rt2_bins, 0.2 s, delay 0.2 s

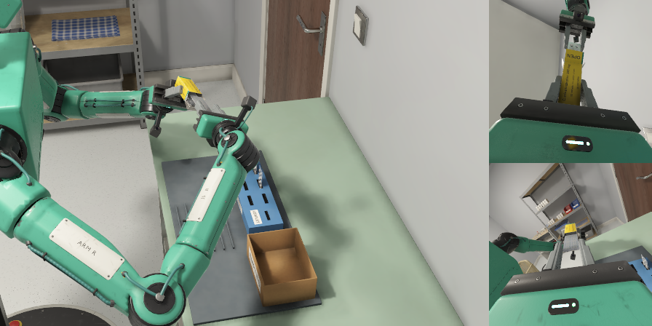R 535 14 337, -18 98 -8, 91 13 -40, 34. L 503 141 307, 37 -72 59, 90 13 -41, 36. Base. Camera 352 -1312 1214, 16 77 -61, 98 -19 2

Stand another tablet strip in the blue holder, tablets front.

0 135 122 134 95 142 103 182 128 128 128 128 128 128 183 128 128 128
